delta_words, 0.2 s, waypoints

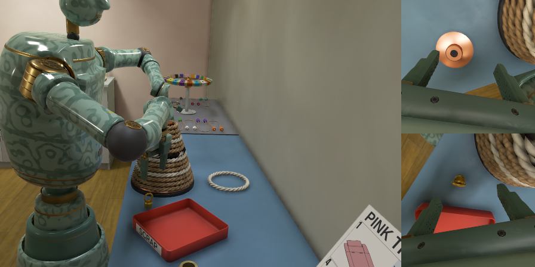R -127 475 1041, -6 100 5, 51 -1 86, 87. L -134 487 1409, 8 100 -5, -49 0 -87, 87. Base. Camera 598, 2 31 95, 100 -6 0

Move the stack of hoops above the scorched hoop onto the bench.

R right 18 up 33 away 22 tipaway 4 cw 25 tipleft 5 open 13 L right 2 up 38 near 39 tipnear 4 cw 25 tipright 4 open 13 B500500500
